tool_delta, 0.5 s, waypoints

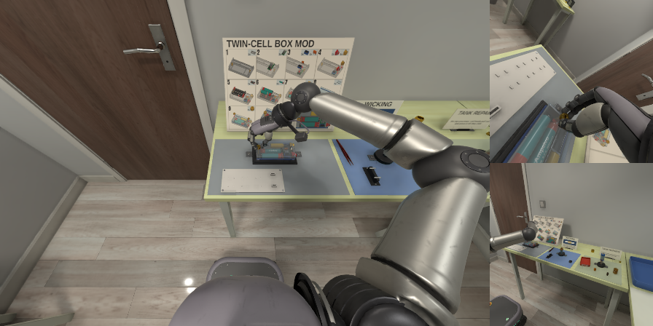R 45 407 359, -3 100 1, -100 -3 8, 7, tips 11 28 104, 19 47 105, 5 47 105, -8 36 47. Base. Camera 456, 0 82 58, 100 0 0

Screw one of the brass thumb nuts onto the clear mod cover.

R501500500499496613493t503512497i499493497m499494497r500499501 B500500500
